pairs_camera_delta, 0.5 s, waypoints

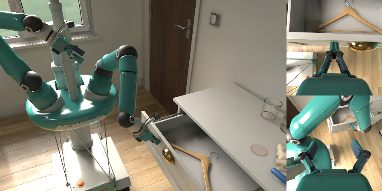R -269 -168 973, 74 50 45, 20 47 -86, 96. L 65 219 1041, 58 52 63, 40 49 -77, 0. Camera 1495, -1 -85 -53

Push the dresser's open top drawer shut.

R: position x=+0 y=+0 z=+0 | L: position x=+100 y=-24 z=+37 rotation rx=+0.3 ry=+0.2 rz=-0.2
